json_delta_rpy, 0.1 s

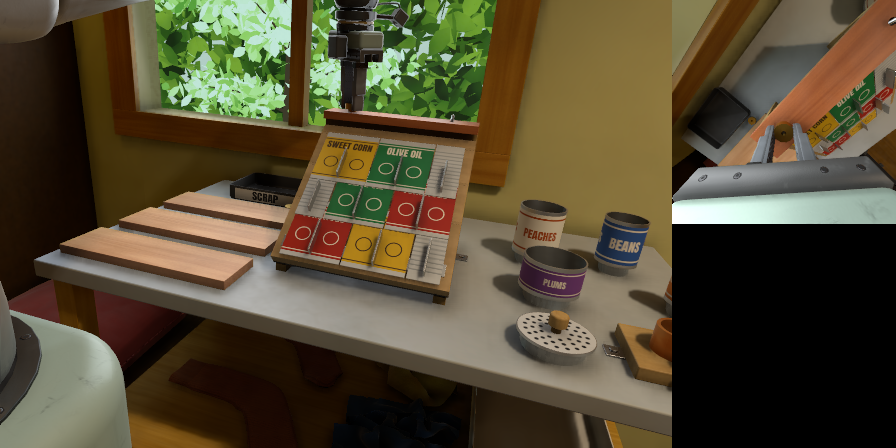R 781 -24 247, 6 -2 -100, -67 -74 -3, 25. Base. Camera -46 -257 326, 90 27 -34, 31 -95 6

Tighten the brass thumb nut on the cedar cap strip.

{"arm": {"position": {"x": -0.3, "y": -0.2, "z": 0.4}, "rotation": {"roll": 0.8, "pitch": 0.1, "yaw": -10.1}, "grip": 0.00}}
